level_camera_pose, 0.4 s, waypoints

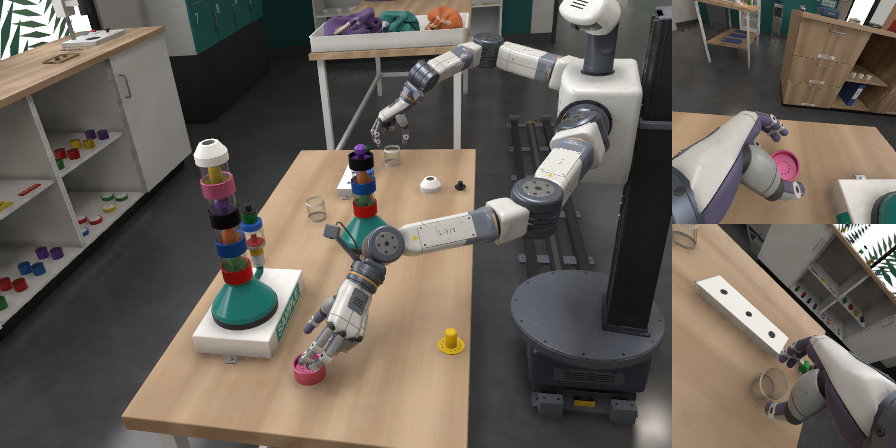R 109 679 1695, 0 100 0, -100 0 9, 61, tips 15 9 124, 24 85 126, 7 85 126, -10 40 66, -22 39 59. L -118 688 787, -72 70 -1, -2 -1 100, 72, tips 15 -3 124, 24 -90 125, 6 -90 126, -10 -40 66, -21 -39 60. Camera 756, -5 49 87, 99 10 0
R527670674500600500400500509061t500500500i500500500m500500500r500500500l500500500 L471672447428570499498499600072t500500500i500500500m500500500r500500500l500500500

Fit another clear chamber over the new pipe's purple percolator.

R527670674500600500400500509062 L470676446428569498497500600072
